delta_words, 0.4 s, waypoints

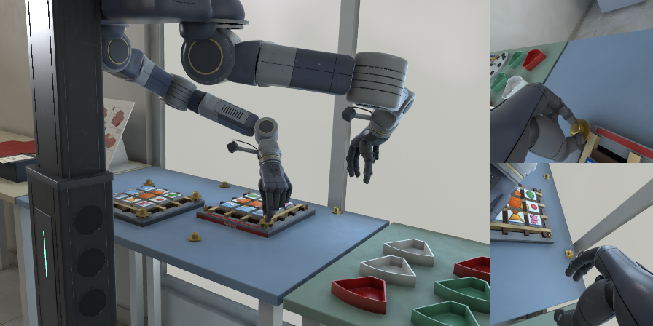R 305 318 1251, 0 100 -1, -23 1 97, 50, tips 15 14 125, 24 78 125, 7 79 126, -10 40 66, -21 39 60. L 71 438 1262, -3 100 -4, -23 3 97, 5, tips 15 -32 124, 16 -60 125, 7 -45 63, -10 -43 56, -22 -42 51. Base. Camera 491, 1 23 97, 100 -2 0

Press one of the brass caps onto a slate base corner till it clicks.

R right 0 tipaway 0 open 1t499500500i500501500m500500500r500500500l500500500 L down 4 tipaway 0 close 5t501487496i501511497m500501500r500501500l500500500 B500500500
